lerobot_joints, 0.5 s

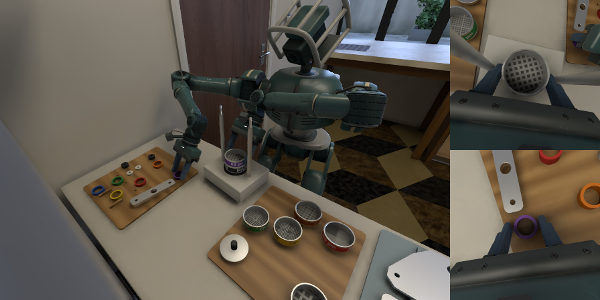R joints 112 65 -119 121 -120 70 81, 488 -316 27, 52 -17 -84, -31 -95 0, 49. L joints 113 0 -95 109 -106 81 97, 386 -114 112, 56 -16 -81, -28 -96 0, 76. Torso joints 242. Base. Camera 914 168 573, -69 -43 -59, -50 86 -4
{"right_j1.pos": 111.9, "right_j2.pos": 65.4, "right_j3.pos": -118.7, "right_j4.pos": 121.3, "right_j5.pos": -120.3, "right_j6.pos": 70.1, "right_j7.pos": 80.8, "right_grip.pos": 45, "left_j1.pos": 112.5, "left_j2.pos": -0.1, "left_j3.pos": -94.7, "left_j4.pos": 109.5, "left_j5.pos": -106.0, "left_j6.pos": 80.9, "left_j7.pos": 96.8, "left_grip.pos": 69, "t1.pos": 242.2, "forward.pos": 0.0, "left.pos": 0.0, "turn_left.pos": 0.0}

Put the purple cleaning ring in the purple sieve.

{"right_j1.pos": 112.0, "right_j2.pos": 65.4, "right_j3.pos": -118.6, "right_j4.pos": 121.0, "right_j5.pos": -119.5, "right_j6.pos": 70.0, "right_j7.pos": 80.3, "right_grip.pos": 32, "left_j1.pos": 112.5, "left_j2.pos": -0.1, "left_j3.pos": -94.8, "left_j4.pos": 109.5, "left_j5.pos": -106.1, "left_j6.pos": 80.8, "left_j7.pos": 96.9, "left_grip.pos": 83, "t1.pos": 242.1, "forward.pos": -0.3, "left.pos": 0.1, "turn_left.pos": 0.0}
